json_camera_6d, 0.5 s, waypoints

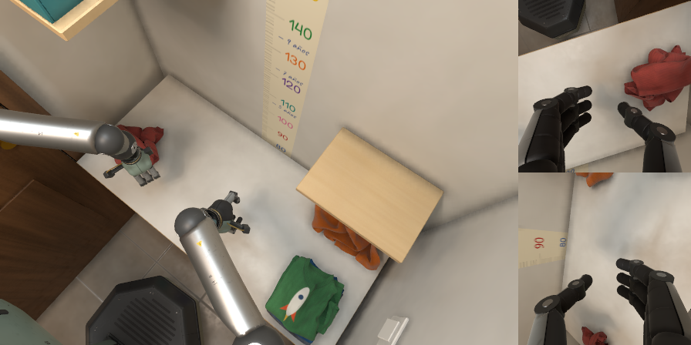R -76 113 1006, 30 -7 95, -24 96 14, 35, tips 0 -27 145, 23 26 147, 0 26 146, -23 26 147. L -371 -11 1081, -6 26 96, -52 -83 19, 38, tips 0 29 145, 23 -27 147, 0 -27 146, -23 -27 146. Base. Camera 1176, 1 -35 -94
{"right": {"position": [-0.076, 0.113, 1.006], "rotation": [0.924, 0.271, -0.271, -0.240, 0.960, 0.142], "gripper": 0.035, "thumb": [0.000, -0.027, 0.145], "index": [0.023, 0.026, 0.147], "middle": [0.000, 0.026, 0.146], "ring": [-0.023, 0.026, 0.147]}, "left": {"position": [-0.371, -0.011, 1.081], "rotation": [-0.854, 0.486, -0.185, -0.517, -0.834, 0.193], "gripper": 0.038, "thumb": [0.000, 0.029, 0.145], "index": [0.023, -0.027, 0.147], "middle": [0.000, -0.027, 0.146], "ring": [-0.023, -0.027, 0.146]}, "base": [0.000, 0.000, 0.000]}

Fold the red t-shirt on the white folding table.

{"right": {"position": [-0.076, 0.113, 1.007], "rotation": [0.924, 0.271, -0.271, -0.240, 0.960, 0.142], "gripper": 0.035, "thumb": [0.000, -0.028, 0.145], "index": [0.023, 0.025, 0.147], "middle": [0.000, 0.026, 0.146], "ring": [-0.023, 0.025, 0.146]}, "left": {"position": [-0.397, -0.020, 1.105], "rotation": [-0.979, 0.191, -0.075, -0.201, -0.965, 0.166], "gripper": 0.034, "thumb": [0.000, 0.024, 0.144], "index": [0.023, -0.025, 0.147], "middle": [0.000, -0.025, 0.146], "ring": [-0.023, -0.026, 0.146]}, "base": [0.000, 0.000, 0.000]}
